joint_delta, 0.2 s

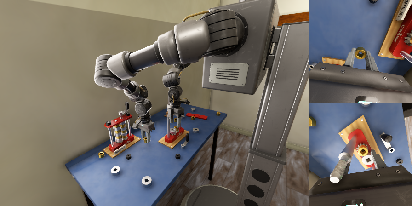R joints 75 -8 -117 97 -67 -18 123, 351 22 91, 0 0 -100, -95 31 0, 61. L joints 76 26 -123 99 -52 -18 68, 429 214 49, 0 -1 -100, 100 -5 0, 30. Torso joints 852. Base. Camera -82 706 553, 61 -70 -37, -76 -65 -5

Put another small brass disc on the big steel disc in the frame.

R522540528477492531536500 L543459526558438511650490 T501 B500500500
